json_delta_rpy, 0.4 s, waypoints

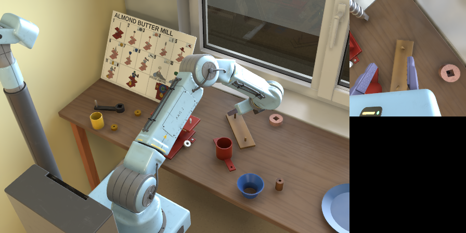R 704 -19 101, 28 60 -75, 91 -43 0, 71. Camera -475 -620 1295, 56 46 -68, 58 -81 -7

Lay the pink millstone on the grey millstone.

{"arm": {"position": {"x": 95.4, "y": -117.5, "z": -49.0}, "rotation": {"roll": 3.5, "pitch": -2.1, "yaw": -19.5}}}
